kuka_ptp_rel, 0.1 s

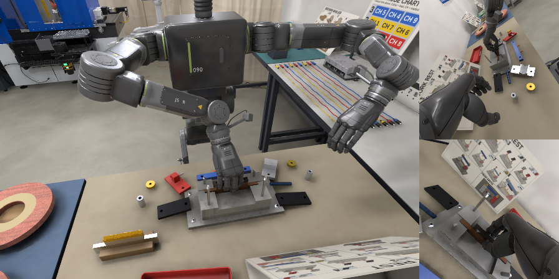R joints 97 17 -117 109 47 -63 98, 450 4 87, 0 0 -100, 98 19 0, 6, tips 16 36 124, 22 58 126, 4 55 125, -12 52 122, -28 53 109. L joints 98 74 -100 95 123 -65 -56, 435 340 186, -1 -1 -100, -35 94 -1, 57, tips 15 -11 125, 21 -83 126, 4 -83 126, -13 -83 122, -28 -85 110. Torso joints 382. Base. Camera 895 -127 638, -77 11 -63, 17 98 -3

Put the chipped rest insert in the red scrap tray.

R: PTP_REL {A1 1.63, A2 0.00, A3 -0.18, A4 0.46, A5 1.42, A6 0.27, A7 -0.06}
R: GRIP(0.0)
L: PTP_REL {A1 0.24, A2 0.03, A3 0.11, A4 0.03, A5 0.01, A6 -0.27, A7 0.18}
SET_torso({t1 -2.2})
